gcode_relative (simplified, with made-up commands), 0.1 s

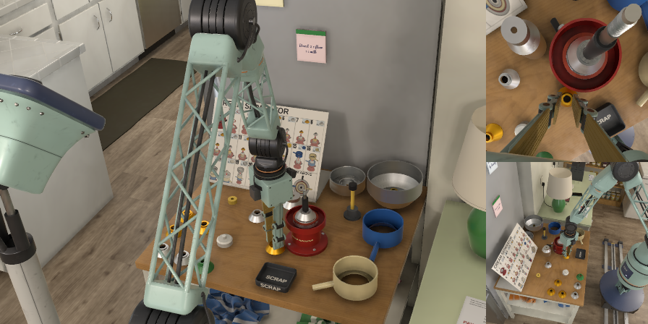R 614 -249 789, 0 0 -100, -92 -39 0, 28. Base. Camera -825 -172 1992, 84 0 -54, -6 -100 -8

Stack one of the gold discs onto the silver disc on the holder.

G91 G1 X0.0 Y0.0 Z21.8 A0.0 B0.0 C0.0 S22.6
